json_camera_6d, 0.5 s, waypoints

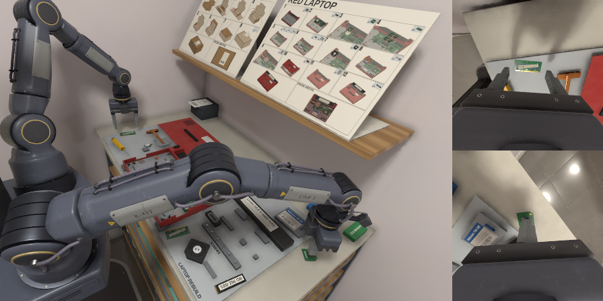R 242 278 692, -9 83 56, -2 56 -83, 0. L -450 -115 1119, -10 83 55, 91 -15 38, 77. Base. Camera 620, 10 -83 -55
{"right": {"position": [0.242, 0.278, 0.692], "rotation": [0.996, 0.088, 0.033, -0.022, 0.556, -0.831], "gripper": 0.000}, "left": {"position": [-0.450, -0.115, 1.119], "rotation": [-0.397, -0.541, 0.741, 0.912, -0.147, 0.382], "gripper": 0.077}, "base": [0.000, 0.000, 0.000]}

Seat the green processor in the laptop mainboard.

{"right": {"position": [0.246, 0.269, 0.681], "rotation": [0.996, 0.085, 0.031, -0.021, 0.554, -0.832], "gripper": 0.047}, "left": {"position": [-0.450, -0.115, 1.119], "rotation": [-0.397, -0.540, 0.742, 0.912, -0.147, 0.382], "gripper": 0.077}, "base": [0.000, 0.000, 0.000]}
